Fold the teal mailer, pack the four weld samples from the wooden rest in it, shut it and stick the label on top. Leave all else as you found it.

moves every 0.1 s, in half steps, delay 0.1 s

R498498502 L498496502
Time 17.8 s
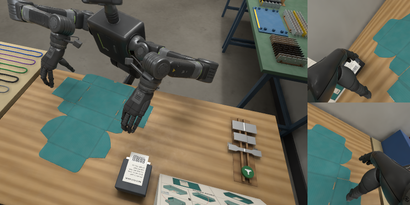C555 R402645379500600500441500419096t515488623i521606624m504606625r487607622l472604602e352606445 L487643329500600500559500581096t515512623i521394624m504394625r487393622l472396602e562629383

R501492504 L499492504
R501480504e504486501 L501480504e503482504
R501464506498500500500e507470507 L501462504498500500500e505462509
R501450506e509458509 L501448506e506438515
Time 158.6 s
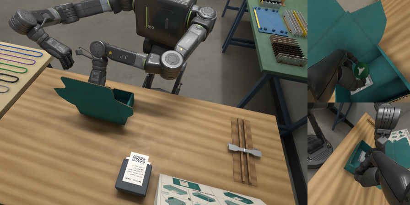C555 R404644401500600501597500476000t513541624i522549625m504550625r488551622l472553609e390621473 L437665371501600500526500597026t515479624i515420625m506455563r490457556l478458551e524621379

L471498506
hold
hold
L504498499
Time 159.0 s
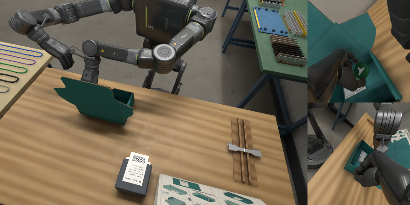C555 R404644400500600501597500476000t513541624i522549625m504550625r488551622l472553609e390622473 L430666372500600500526500597026t515479624i515420625m506455563r490457556l478458551e516618384

L502504500
L502530502
L504560501
L504576501
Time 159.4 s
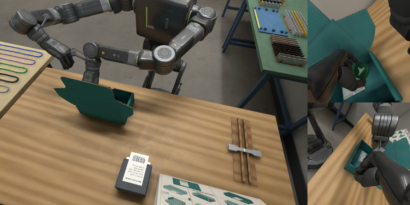C555 R404644401500600500597500476000t513541624i522549625m504550625r488551622l472553609e390621473 L430670371500600500526500597026t515479624i515420625m506455563r490457556l478458551e516619384

L504576501
L504560501e497526510
L504542501
L502530502
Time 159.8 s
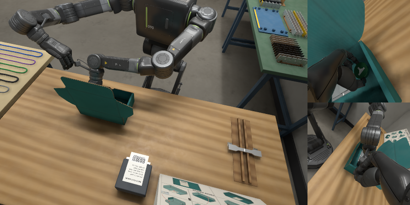C555 R404644400500600501597500476000t513541624i522549625m504550625r488551622l472553609e390621473 L430684371500600500526500597026t515479624i515420625m506455563r490457556l478458551e516627386

L504524501
L504512499
hold
hold
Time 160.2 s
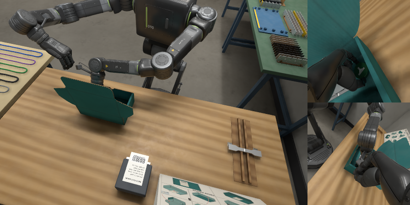C555 R404644401500600501597500476000t513541624i522549625m504550625r488551622l472553609e390621473 L431689372500600500526500597026t515479624i515420625m506455563r490457556l478458551e516630387

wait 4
L506496499
hold
hold
hold
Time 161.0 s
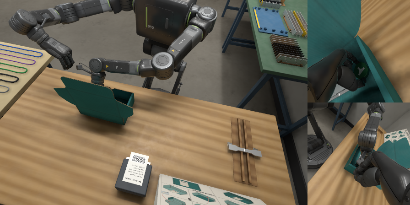C555 R404644400500600501597500476000t513541624i522549625m504550625r488551622l472553609e390621473 L431689371500600500526500597026t515479624i515420625m506455563r490457556l478458551e517630386

L502498502t501489498i501511499
Lt500496500i500504500
Lt500501500i500499500
Lt500501500i500499500
Lt500501500i500498500
Lt500502500i500498500
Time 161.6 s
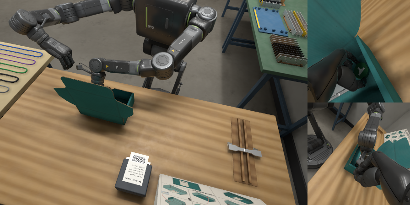C555 R404644400500600501597500476000t513541624i522549625m504550625r488551622l472553609e390621473 L431689371500600500526500597029t515481624i515418625m506455563r490457556l478458551e517630386

Lt500506500i500495500m500500501r500500501l500500501
Lt500511500i500494500m500501505r500502504l500501504
Lt500510500i500496500m500501506r500501504l500501503
Lt500507500i501500500m500500506r500502506l501502505
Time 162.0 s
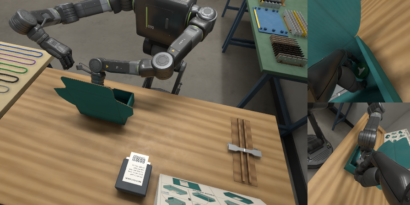C555 R404644400500600501597500476000t513541624i522549625m504550625r488551622l472553609e390621473 L431689371500600500526500597039t515488624i515412625m506456566r490458558l478459553e517630386

L502494502m500500506l500500503
L502464502m500500505r500500504l500500503
L502428502i500501500r500500502l500500502
L504402501m500500502r500500502
